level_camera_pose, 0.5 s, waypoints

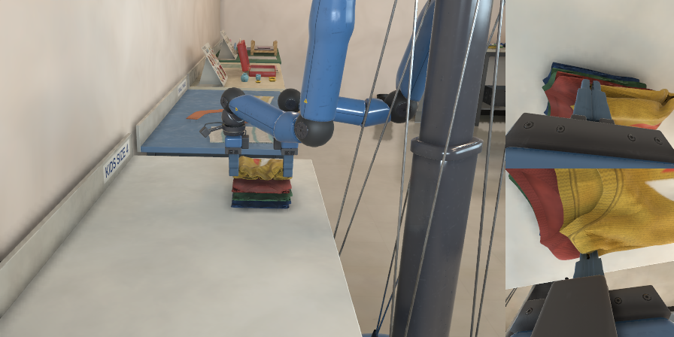R 116 516 1530, 0 100 6, 0 -6 100, 3. L -49 515 1529, 1 100 6, 0 -6 100, 4. Base. Camera 605, 1 31 95, 100 -2 0
R529629632500600506500494600003 L488629632501600506500494600004 B500500500

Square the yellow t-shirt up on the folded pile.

R529629631501600505500495600000 L488629631501600504500496600003
